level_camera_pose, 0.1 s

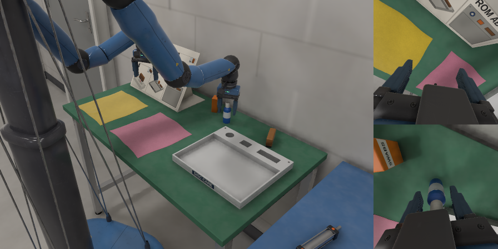R 179 704 1239, 0 100 0, 95 0 -31, 58. L -195 582 1365, 0 100 0, 92 0 -39, 94. Base. Camera 766, 0 53 85, 100 1 0
R545676560500600500595500469058 L451646591500600500592500461094 B500500500

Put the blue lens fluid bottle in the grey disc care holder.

R545676560500600500595500469026
